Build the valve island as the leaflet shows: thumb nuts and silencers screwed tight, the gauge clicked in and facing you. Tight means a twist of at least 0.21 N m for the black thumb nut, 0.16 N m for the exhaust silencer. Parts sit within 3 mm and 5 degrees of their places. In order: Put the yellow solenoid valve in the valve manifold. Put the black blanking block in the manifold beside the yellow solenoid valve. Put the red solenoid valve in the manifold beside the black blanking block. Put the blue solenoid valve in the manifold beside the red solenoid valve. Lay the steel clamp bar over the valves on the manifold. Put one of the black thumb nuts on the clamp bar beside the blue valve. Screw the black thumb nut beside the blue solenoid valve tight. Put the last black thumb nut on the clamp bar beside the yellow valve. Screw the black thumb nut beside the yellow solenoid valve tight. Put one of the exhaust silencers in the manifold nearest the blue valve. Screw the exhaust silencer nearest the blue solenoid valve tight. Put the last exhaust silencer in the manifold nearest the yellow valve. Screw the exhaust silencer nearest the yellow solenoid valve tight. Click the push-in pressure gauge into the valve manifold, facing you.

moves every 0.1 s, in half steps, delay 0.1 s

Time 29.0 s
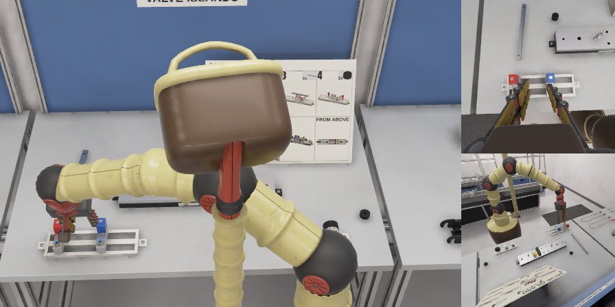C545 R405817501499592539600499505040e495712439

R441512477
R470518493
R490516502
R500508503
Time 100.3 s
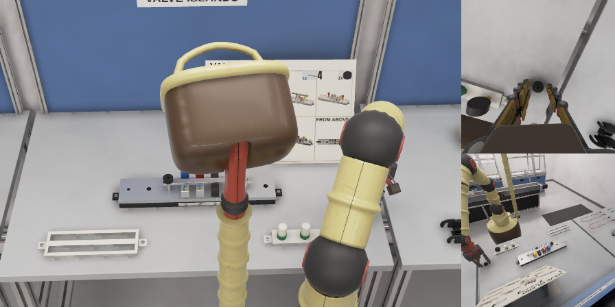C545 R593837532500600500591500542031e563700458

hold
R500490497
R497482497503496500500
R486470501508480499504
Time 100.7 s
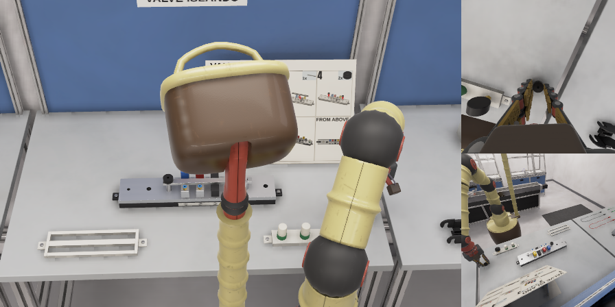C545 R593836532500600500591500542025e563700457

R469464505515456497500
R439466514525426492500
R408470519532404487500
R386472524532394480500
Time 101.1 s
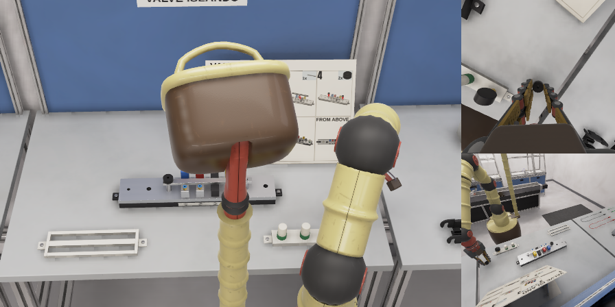C545 R584830535502599513568489572025e556696446

R375468528528390476500
R369470528519390471500
R369470528510392469500
R369470528500392469500
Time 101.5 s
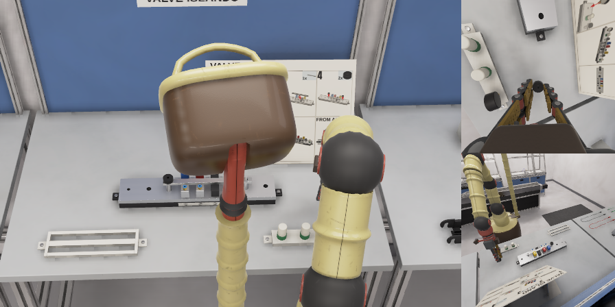C545 R559825540503595531495469595025e549694437

R369468528492390469500
R370470527482390475500
R373472524475390477500
R383476521469390481500
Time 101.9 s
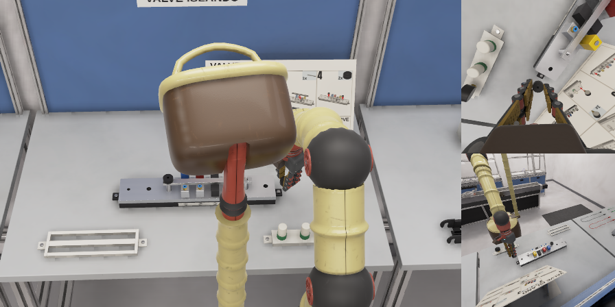C545 R532819547502597525425485564025e544694445

R398482519465394489500
R432494513470416495500
R464504506479444500500
R486506498490472502500
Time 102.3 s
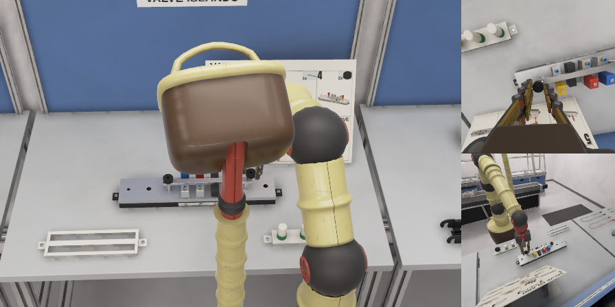C545 R514817550501600503400501505025e538698460

R497502497
hold
hold
hold
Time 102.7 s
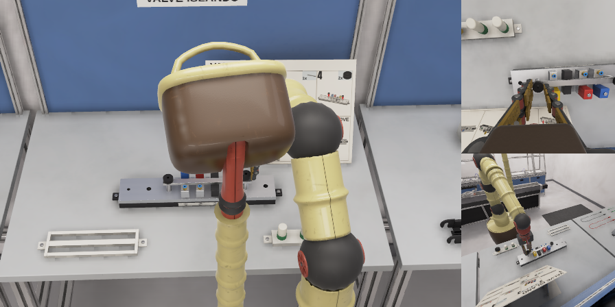C545 R513818550500600501400500497025e537698461

hold
hold
R504496498
R506496500
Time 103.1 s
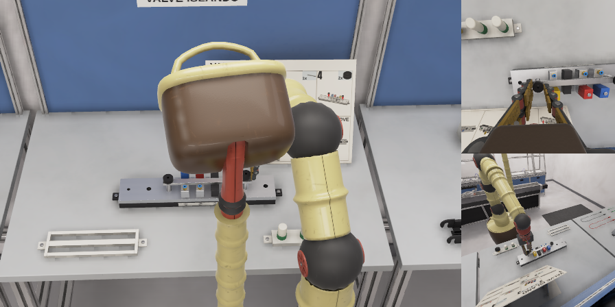C545 R513818550500600501400500498025e537698461

hold
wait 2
R503496497
hold
hold
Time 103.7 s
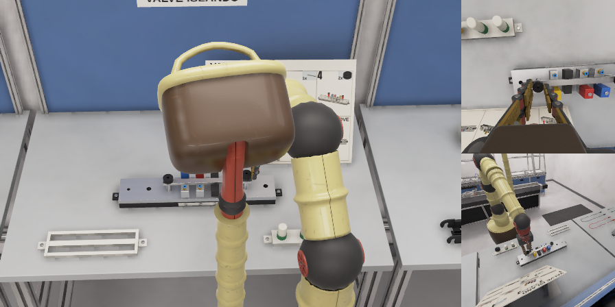C545 R513818550500600501400500498025e537698461

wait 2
R501498498
R501500498498500499500
R501502498
R503506500
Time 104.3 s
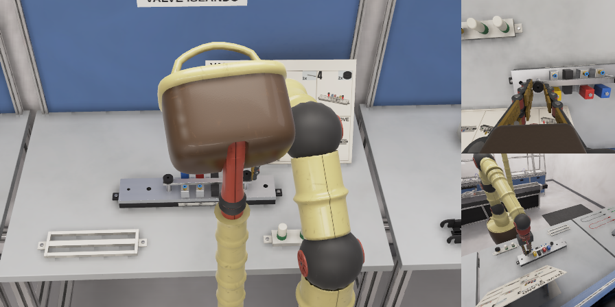C545 R513819550501600500400501498025e537699462

R503508500
R501508498
R503496497
hold
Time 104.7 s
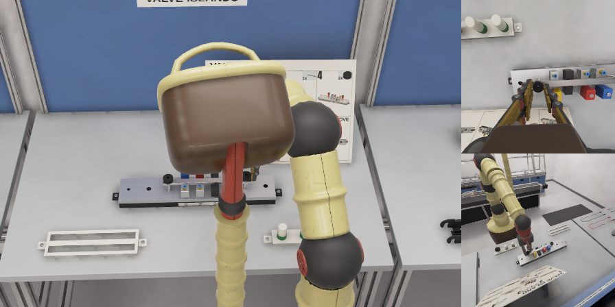C545 R513820551500600500400500498025e537699462

hold
hold
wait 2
R504498498499548502500
R503498500499596502500
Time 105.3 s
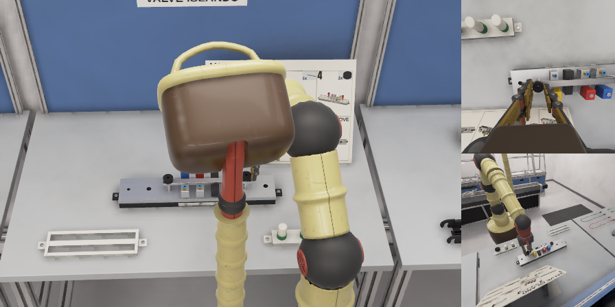C545 R513820551500600500400500500025e537699462

R504498498500618500500
R504498498500620500500
R503498497500620500500
R503498497500620500500
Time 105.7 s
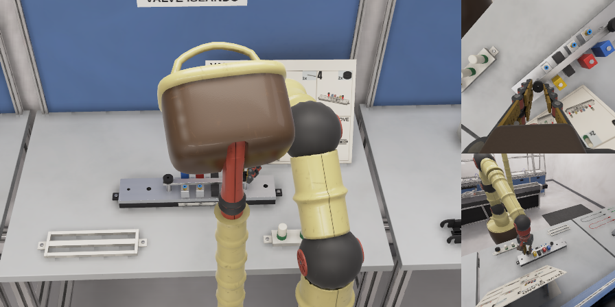C545 R513820551500600500433500574025e537699462

R503498497500620500500
R501498498500622500500
R501498498500622500500
R501498498500620500500
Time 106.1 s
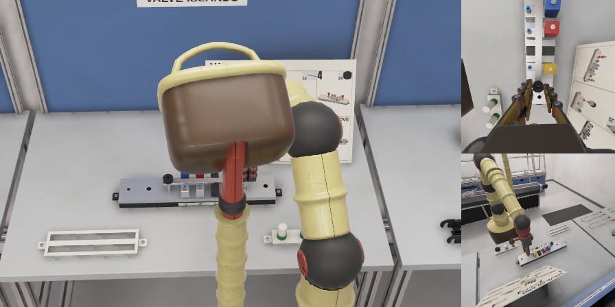C545 R513820550500600500513500599025e537699462

R501498498500620500500
R501498498499622502500
R501498498500622503500
R501498498502620501500
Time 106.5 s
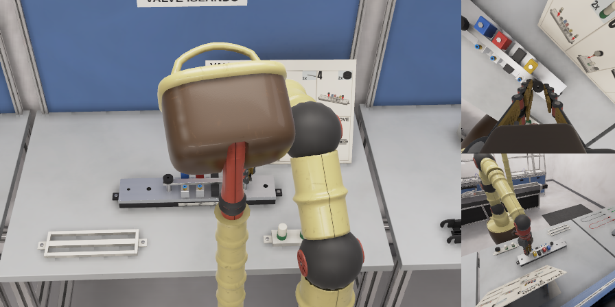C545 R513820550500600500584500555025e537699462

R501498498500620500500
R501498498500622500500
R501498498500622500500
R501498498502620501500
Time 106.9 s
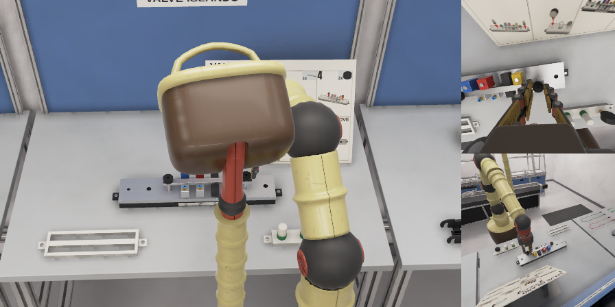C545 R513820550501600500596500472025e537699462

R503498500502620501500
R502498501500620500500
R502498501500622500500
R503498500500622500500
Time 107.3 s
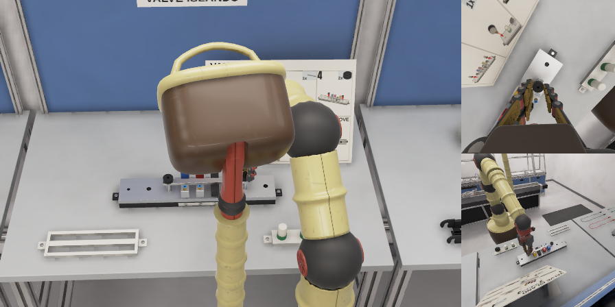C545 R513820550501600500542500409025e537699462

R503498500500620500500
R503498500500612500514
R503498500500574500506
hold
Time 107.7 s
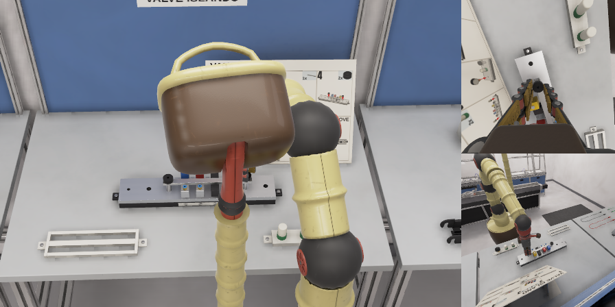C545 R513820550500600500463500407025e537699462

hold
hold
hold
hold
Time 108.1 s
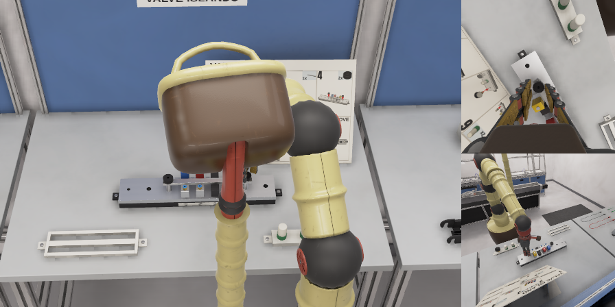C545 R513820551500600499458500409031e537699462

hold
hold
R503486497500486500500
R504476498500464500500
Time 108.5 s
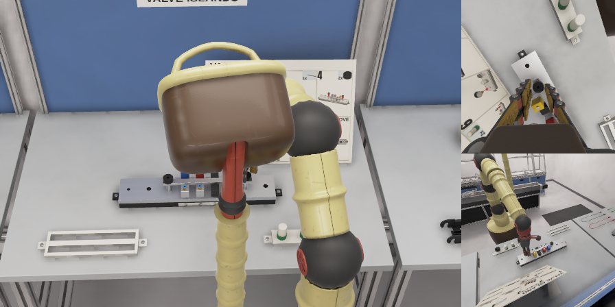C545 R513819550500600499461500408031e537699462

R504472498502428501500
R503476497502396501500
R503482497500380500500
R501488498500376500500
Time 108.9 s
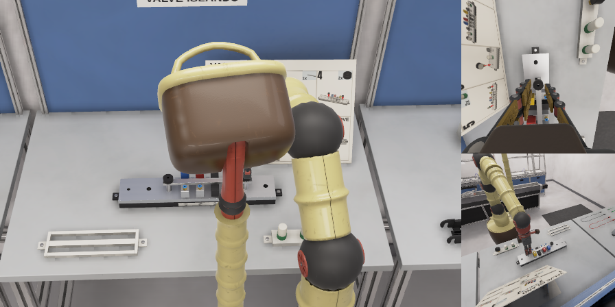C545 R513815550500600500525500403031e537697460

R501494498500376500500
R503496500500376500500
R504496498500376500500
R503496497500376500500
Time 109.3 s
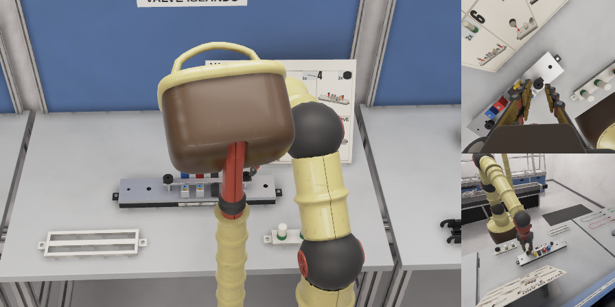C545 R513815551500600500591500459031e537697460

R503496497500376500500
R501496498502376501500
R501498498502376501500
R501498498500376500500
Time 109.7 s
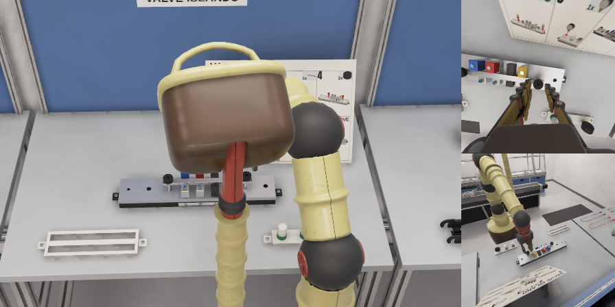C545 R513814550499600500590500544031e538697460

R503496497501376498500
R503496500500376500500
R503496497500376500500
R503498500500376500500
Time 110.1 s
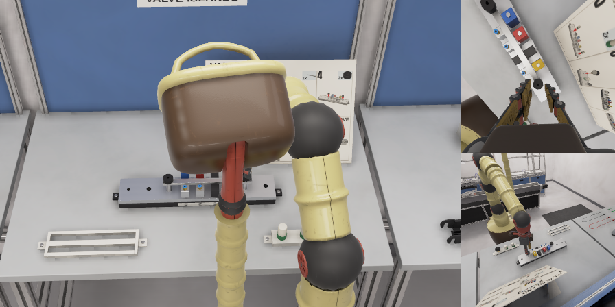C545 R513814550500600499523501597031e537697460

R501498498502376501500
R501498498502376501500
R503498497502376501500
R503500497500376500500
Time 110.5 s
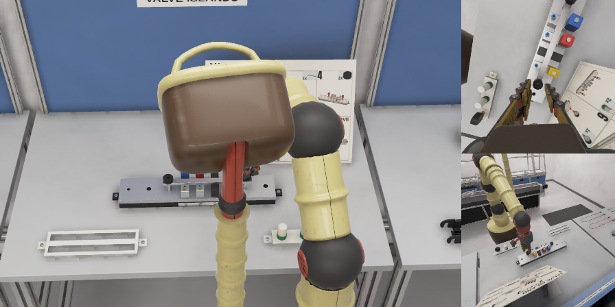C545 R513815550500600500439500579031e538697460

R503508497500376500500
R501516498500382500500
R501520498502410501500
R503520500502442501487
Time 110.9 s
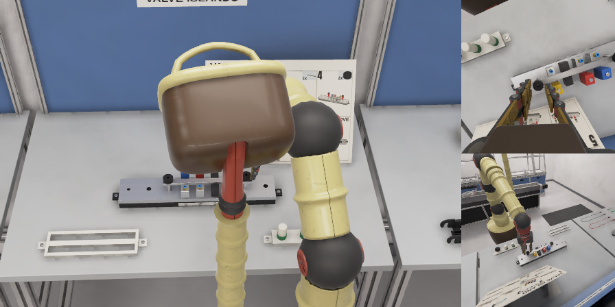C545 R513818550500600499401500512031e537698462

R504510498500472500500
R503502497500488500500
hold
hold
